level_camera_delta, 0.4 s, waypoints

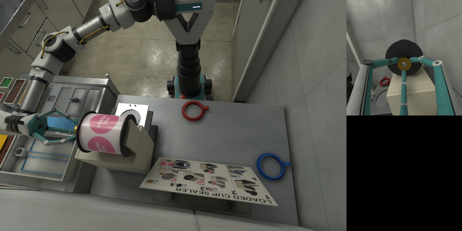R -360 542 207, 99 0 -13, -10 63 -77, 34, tips 0 -23 198, 20 12 199, -20 11 199. Base. Camera 887, -8 91 41, 100 9 0

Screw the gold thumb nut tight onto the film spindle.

R500500499614500485485t500525491i468480485m532485486 B500500500
